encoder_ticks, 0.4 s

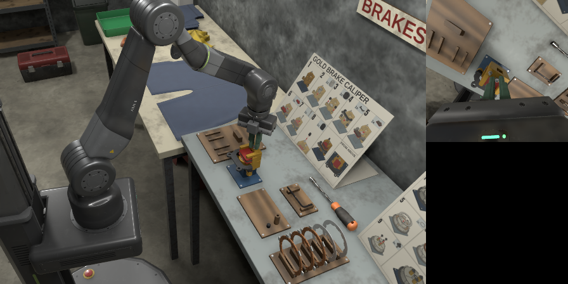R joints -18 39 84 0 57 149, 566 91 130, 1 0 -100, 76 -65 1, 9. Torso joints 490. Base. Camera 196 -799 970, 19 73 -66, 97 -23 2
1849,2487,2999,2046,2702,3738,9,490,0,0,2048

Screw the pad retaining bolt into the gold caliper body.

1849,2489,2998,2045,2701,3762,24,490,0,0,2048
